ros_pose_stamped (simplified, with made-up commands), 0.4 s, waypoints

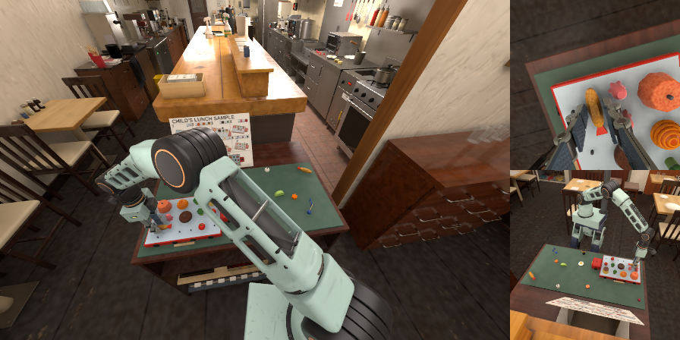R 286 559 65, 1 0 -100, 97 24 0, 27. Base. Camera 1 142 707, 70 6 -71, 8 -100 0
pose: {position: {x: 0.2865, y: 0.5587, z: 0.0653}, orientation: {x: 0.618, y: 0.786, z: 0.000, w: 0.004}}
gripper: {position: 0.0271}
base: {forward: 0.0000, left: 0.0000, turn_left: 0.000}

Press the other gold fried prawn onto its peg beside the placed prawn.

pose: {position: {x: 0.2866, y: 0.5581, z: 0.0857}, orientation: {x: 0.618, y: 0.787, z: -0.001, w: 0.004}}
base: {forward: -0.0001, left: 0.0003, turn_left: 0.000}
